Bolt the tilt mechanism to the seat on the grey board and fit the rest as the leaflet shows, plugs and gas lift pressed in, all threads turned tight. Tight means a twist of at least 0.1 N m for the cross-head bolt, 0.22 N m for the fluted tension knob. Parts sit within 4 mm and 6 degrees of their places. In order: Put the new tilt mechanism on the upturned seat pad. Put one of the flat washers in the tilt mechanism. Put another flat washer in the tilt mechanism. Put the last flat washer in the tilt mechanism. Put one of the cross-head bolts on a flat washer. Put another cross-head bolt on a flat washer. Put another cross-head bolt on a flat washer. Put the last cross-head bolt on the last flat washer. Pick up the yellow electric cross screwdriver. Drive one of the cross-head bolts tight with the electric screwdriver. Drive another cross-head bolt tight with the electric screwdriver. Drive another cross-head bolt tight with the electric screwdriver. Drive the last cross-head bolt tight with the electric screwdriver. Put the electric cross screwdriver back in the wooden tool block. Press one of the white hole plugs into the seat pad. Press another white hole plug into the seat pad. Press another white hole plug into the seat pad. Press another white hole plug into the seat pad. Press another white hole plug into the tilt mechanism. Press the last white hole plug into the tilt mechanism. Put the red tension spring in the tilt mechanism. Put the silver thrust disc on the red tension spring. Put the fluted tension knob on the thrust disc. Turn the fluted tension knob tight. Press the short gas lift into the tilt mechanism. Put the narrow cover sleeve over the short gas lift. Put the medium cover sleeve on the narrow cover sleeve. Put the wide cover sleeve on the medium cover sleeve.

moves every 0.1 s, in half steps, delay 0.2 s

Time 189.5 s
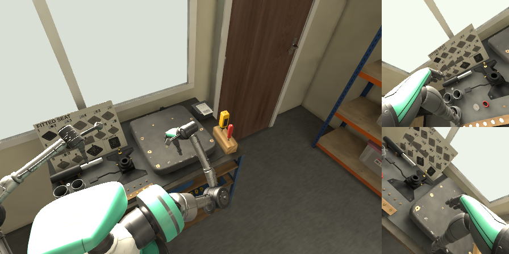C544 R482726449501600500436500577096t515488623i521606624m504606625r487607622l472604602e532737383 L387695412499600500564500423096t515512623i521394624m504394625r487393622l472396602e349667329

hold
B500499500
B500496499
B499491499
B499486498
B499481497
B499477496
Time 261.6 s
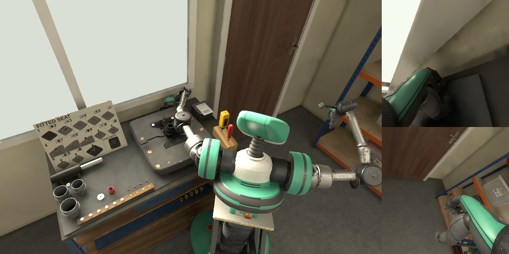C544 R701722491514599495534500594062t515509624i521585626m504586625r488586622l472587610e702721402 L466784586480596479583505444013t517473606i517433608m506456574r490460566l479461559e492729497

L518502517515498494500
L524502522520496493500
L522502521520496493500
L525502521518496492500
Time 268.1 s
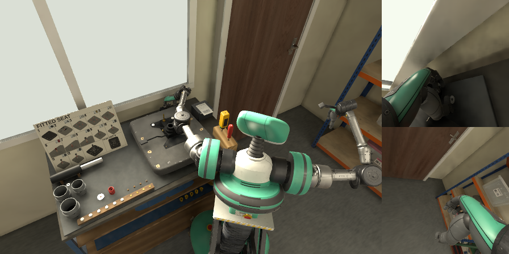C544 R701722491514599495534500594062t515509624i521585626m504586625r488586622l472587610e702721402 L466781586480596479584505446013t518473607i518434608m506456574r490460566l479461559e491728496

L499516502
L498512499
L501506498
L500506500
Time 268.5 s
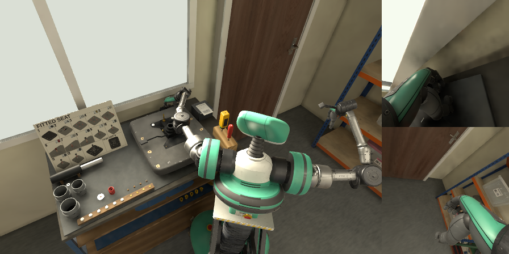C544 R701722491514599495534500594062t515509624i521585626m504586625r488586622l472587610e702721402 L466783586479596480583507445013t517473606i518434608m506456574r490460566l479461559e491730496

L500504500
hold
Lt500501501
hold
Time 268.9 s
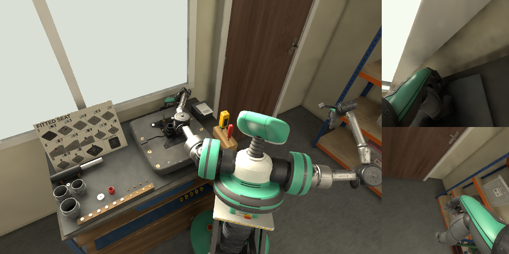C544 R701722491514599495534500594062t515509624i521585626m504586625r488586622l472587610e702721402 L466784586479596480583507445012t517472606i518434608m506456574r490460566l479461559e491730496

hold
L499502502
L503502504503498499500
L509504509509498496500t501502502
L516504513513498493500
L516502516516498493500
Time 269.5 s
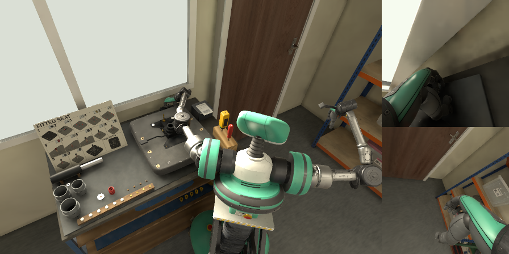C544 R701722491514599495534500594062t515509624i521585626m504586625r488586622l472587610e702721402 L466784587480596482584507446012t517472606i518434608m506456574r490460566l479461559e491730496

L518504517516498493500
L518504517516498493500
L518504517516496493500
L513504514513496493500t501501501
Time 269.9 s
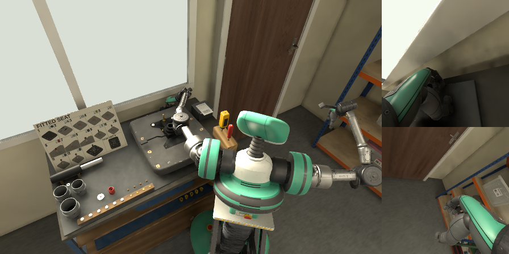C544 R701722491514599495534500594062t515509624i521585626m504586625r488586622l472587610e702721402 L470784590485599492585508448013t517473607i518434608m506456574r490460566l479461559e490730495

hold
hold
hold
L507492495498500499500
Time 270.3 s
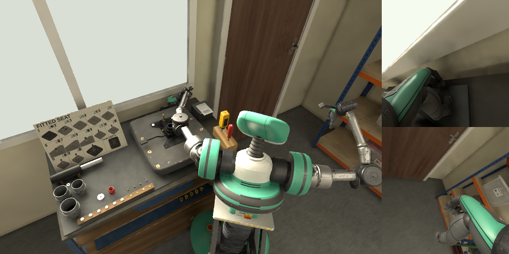C544 R701722491514599495534500594062t515509624i521585626m504586625r488586622l472587610e702721402 L473784593489599499586509450013t517473607i518434608m506456574r490460566l479461559e489730495

L516484493497498496500
L519484490498498495500t500500499
L519492486498498495500
L512498491497498496500
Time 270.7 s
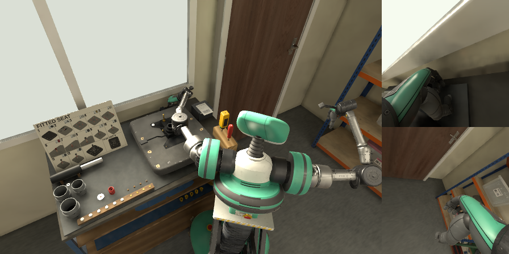C544 R701722491514599495534500594062t515509624i521585626m504586625r488586622l472587610e702721402 L475782592491600498587507450013t518474607i518434608m506456574r490460566l479461559e488729495

hold
hold
hold
hold
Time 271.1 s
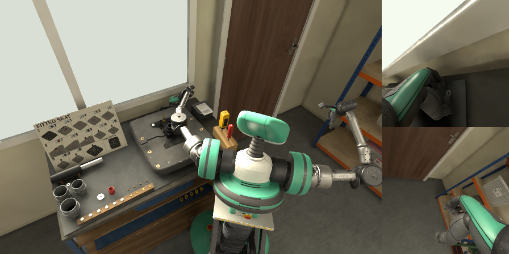C544 R701722491514599495534500594062t515509624i521585626m504586625r488586622l472587610e702721402 L477782590493600497587504451013t518473606i518434608m506456574r490460566l479461559e488729495

L500502500
L500506500
L500510500
L499510497
L499510497
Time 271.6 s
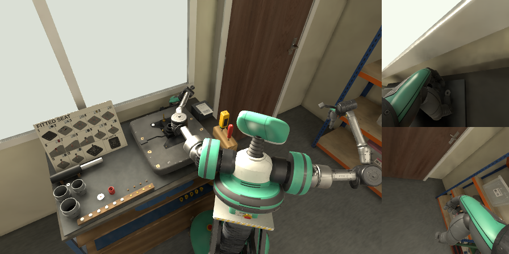C544 R701722491514599495534500594062t515509624i521585626m504586625r488586622l472587610e702721402 L477783590493600497587504451013t518473606i518434608m506456574r490460566l479461559e488730495

L498510499
L500510500
L500500500
hold
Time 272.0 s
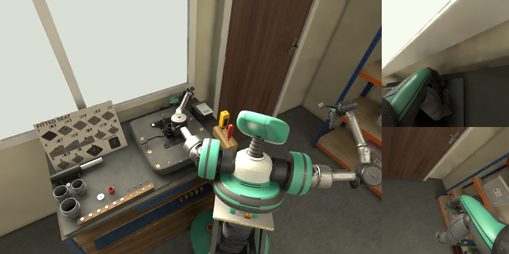C544 R701721491514599495534500594062t515509624i521585626m504586625r488586622l472587610e702721402 L477785590493600497587504451013t518473606i518434608m506456574r490460566l479461559e488731495

Lt500500501
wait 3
Lt500499500i500501500
Lt500495500i501505500
hold
Li500505500
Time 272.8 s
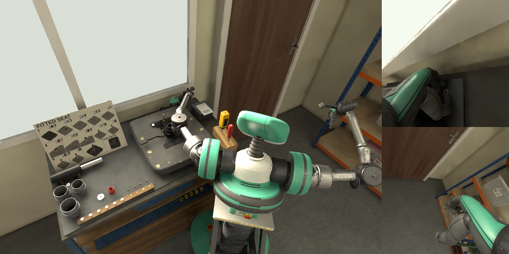C544 R701722491514599495534500594062t515509624i521585626m504586625r488586622l472587610e702721402 L477784590493600497587504451012t518473606i518434608m506456574r490460566l479461559e488731495

Lt500498500i500505500
Li500505500
Lt500501500i500501500
Lt500499498i500502498m500500499r500500499l500500499
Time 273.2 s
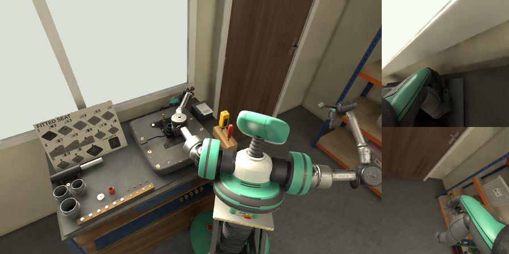C544 R701722491514599495534500594062t515509624i521585626m504586625r488586622l472587610e702721402 L477784590493600497587504451005t518468607i518440608m506457574r490460566l479461559e488731495

Lt500498498i500503498m500500497r500500497l501500497
L500502500
Lt500496499i501505499m500500497r500500497
Li501505498m500500497r500500497l500500498
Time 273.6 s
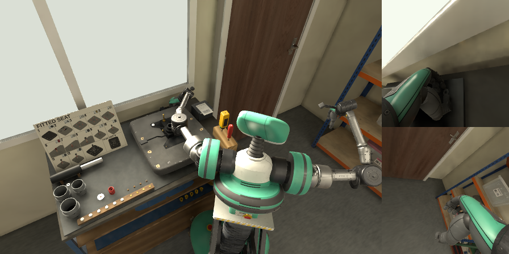C544 R701722491514599495534500594062t515509624i521585626m504586625r488586622l472587610e702721402 L477784590493600497587504451005t518468606i518440608m506456572r491460564l479461557e488731495

Lm500500497l500500498
Lt500497498m500500497r500500497l500500498
L500492500m500500497l500499498
L500478500
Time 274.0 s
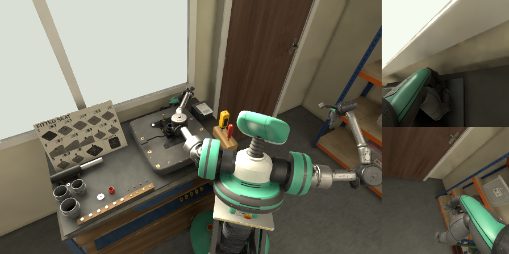C544 R701722491514599495534500594062t515509624i521585626m504586625r488586622l472587610e702721402 L477784590493600497587504451005t518468607i518440608m506456568r491460561l479461555e488731495

L501450498m500499498r499499498l500499498
L505420496500502500500
L519404490500508500500
L538404480500516500500m500500499r500498499l500499500
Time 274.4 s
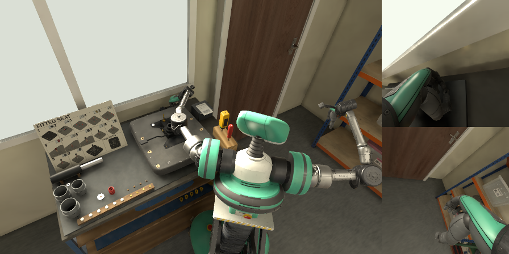C544 R701722491514599495534500594062t515509624i521585626m504586625r488586622l472587610e702721402 L477774590493600497587504451005t518468607i518440608m506456565r490459558l479460553e487727494

L553412470500524500500e462466474
L564420462499530497500
L573428458497532496500
L580434455499534497500
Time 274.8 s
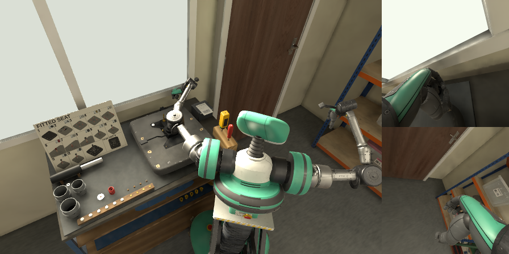C544 R701722491514599495534500594062t515509624i521585626m504586625r488586622l472587610e702721402 L486757585493600498580505440005t518468607i518440608m506456565r490458557l478459552e479720490

L583444452498534499500
L587450450496532498500
L591458450497532496500e493486492
L594462449499534497500e499484497
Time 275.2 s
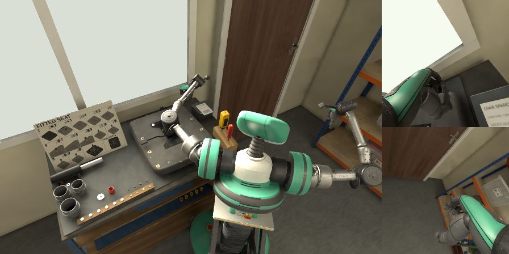C544 R701722491514599495534500594062t515509624i521585626m504586625r488586622l472587610e702721402 L506743574494600499560503420005t518468607i518440608m506456564r490458557l478459552e475718486

L594466449499534497500e501486498
L595472447497532496500
L595476447497532496500
L596480446499534497500
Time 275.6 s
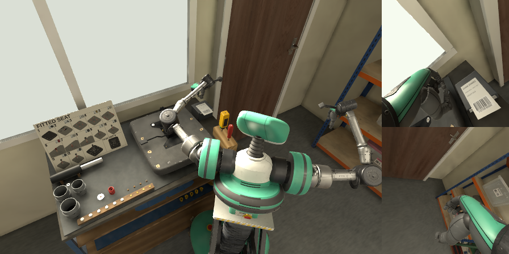C544 R701722491514599495534500594062t515509624i521585626m504586625r488586622l472587610e702721402 L523736564495600501542503409005t518468607i518440608m506456564r490458557l478459552e476715486

L596482446499534497500
L596486446496532498500e525490516
L595490447496532498500e530484516
L598492446499532497500
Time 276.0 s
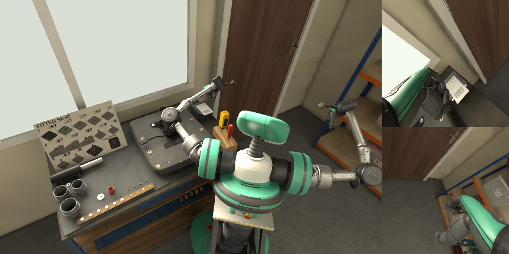C544 R701722491514599495534500594062t515509624i521585626m504586625r488586622l472587610e702721402 L544732552496600501518502402005t518468607i518440608m506456564r490458557l478459552e480713489

L596494446499532497500
L596498446499532497500
L596502446499532497500
L596506446499528497500e548494522
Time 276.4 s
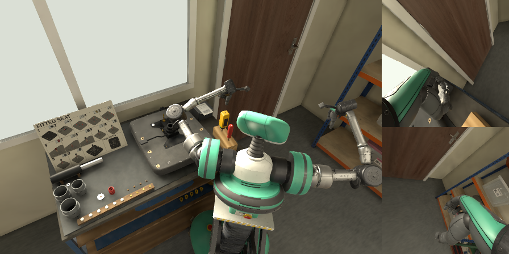C544 R701722491514599495534500594062t515509624i521585626m504586625r488586622l472587610e702720402 L565730541497600501495501400005t518468607i518440608m506456564r490458557l478459552e488711493

L582506454499520497500e545492518
L563508464498512499500e542492514
L539504478
L515504490
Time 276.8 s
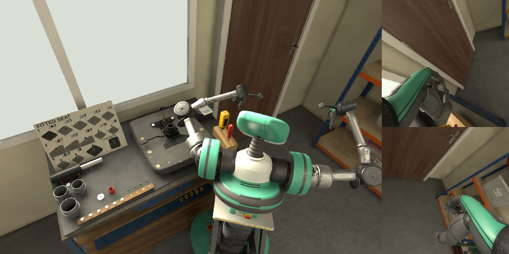C544 R701722491514599495534500594062t515509624i521585626m504586625r488586622l472587610e702721402 L584732530498600501477500403005t518468607i518440608m506456564r490458557l478459552e498710497

L501500498
hold
hold
L500488500
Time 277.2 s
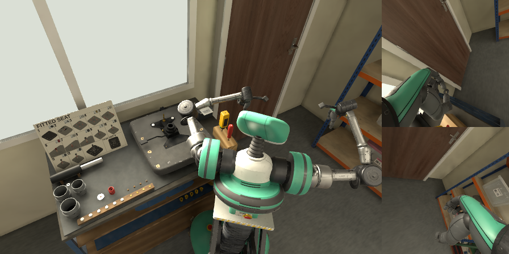C544 R701722491514599495534500594062t515509624i521585626m504586625r488586622l472587610e702721402 L587733528499600500476500403005t518468607i518440608m506456564r490458557l478459552e499710498

L500474500
L500464500
L501466498
L500476500
